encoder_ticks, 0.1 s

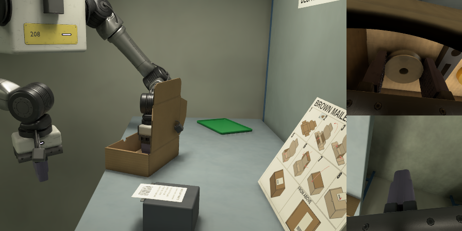R joints 57 48 -76 84 -102 77 -130, 532 -318 932, -8 11 -99, -29 -95 -9, 0. L joints 28 34 -60 102 41 -88 71, 412 172 841, 0 0 -100, 29 -96 0, 52. Torso joints 472. Base. Camera 1270 -724 1253, -63 74 -22, 76 65 2
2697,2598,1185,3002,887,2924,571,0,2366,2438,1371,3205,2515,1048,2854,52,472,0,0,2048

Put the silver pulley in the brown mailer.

2697,2599,1185,3002,887,2924,570,0,2365,2437,1369,3199,2513,1052,2854,67,471,0,0,2048
